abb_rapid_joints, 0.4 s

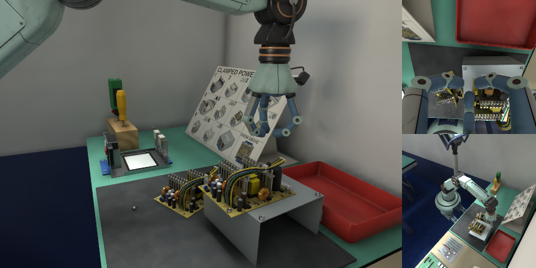R joints 10 30 59 2 78 104, 591 -99 155, 0 -1 -100, -40 -91 1, 19, tips 0 -18 133, 15 9 133, -15 9 132. Torso joints 93. Base. Camera 247 -522 330, 39 87 -31, 91 -41 1
MoveAbsJ [9.9,30.1,59.2,1.8,77.8,103.8], vmax, fine, tool0;
g_MoveTo 19.1;
Set_thumb [0.0,-17.5,132.6];
Set_index [15.4,9.0,132.6];
Set_middle [-14.8,8.9,132.3];
Set_torso [92.6];
Set_base [0.0,0.0,0.0];

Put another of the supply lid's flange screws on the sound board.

MoveAbsJ [8.9,31.2,65.6,2.2,70.4,103.9], vmax, fine, tool0;
g_MoveTo 19.3;
Set_thumb [0.0,-17.6,132.6];
Set_index [15.6,9.0,132.6];
Set_middle [-14.9,9.0,132.2];
Set_base [0.0,0.1,0.0];
